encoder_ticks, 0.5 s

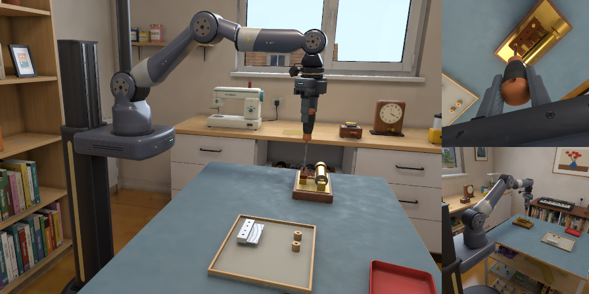R joints 2 62 30 0 88 25, 704 -22 248, 0 0 -100, 45 89 0, 31. Torso joints 580. Base. Camera 779 -1085 422, -31 92 -26, 95 32 2
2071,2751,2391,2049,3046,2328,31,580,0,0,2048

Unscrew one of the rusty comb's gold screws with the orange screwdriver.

2073,2746,2401,2053,3040,3044,21,580,0,0,2048
